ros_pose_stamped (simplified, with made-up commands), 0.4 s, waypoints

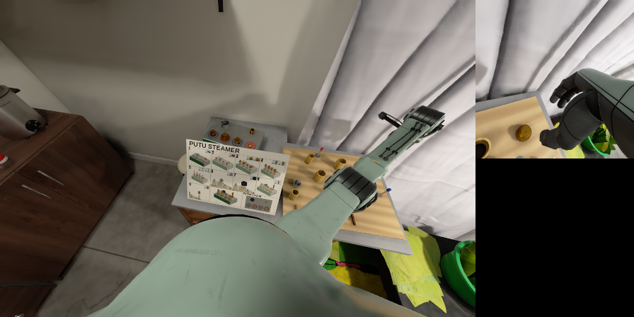R 528 -686 984, 1 0 -100, 41 -91 1, 59, tips 20 17 149, 31 94 150, 8 95 150, -13 48 80. Base. Camera 104 25 1533, 60 -6 -80, -7 -100 2
pose: {position: {x: 0.5279, y: -0.6857, z: 0.9844}, orientation: {x: 0.978, y: 0.208, z: 0.002, w: 0.002}}
gripper: {position: 0.0586}
thumb: {thumb_x: 0.0198, thumb_y: 0.0171, thumb_z: 0.1486}
index: {index_x: 0.0306, index_y: 0.0945, index_z: 0.1500}
middle: {middle_x: 0.0080, middle_y: 0.0951, middle_z: 0.1498}
ring: {ring_x: -0.0134, ring_y: 0.0481, ring_z: 0.0798}
base: {forward: 0.0000, left: 0.0000, turn_left: 0.000}

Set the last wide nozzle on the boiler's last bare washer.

pose: {position: {x: 0.5277, y: -0.6853, z: 0.8865}, orientation: {x: 0.978, y: 0.209, z: 0.001, w: 0.001}}
gripper: {position: 0.0585}
thumb: {thumb_x: 0.0196, thumb_y: 0.0172, thumb_z: 0.1486}
index: {index_x: 0.0306, index_y: 0.0951, index_z: 0.1501}
middle: {middle_x: 0.0079, middle_y: 0.0950, middle_z: 0.1497}
ring: {ring_x: -0.0136, ring_y: 0.0489, ring_z: 0.0800}
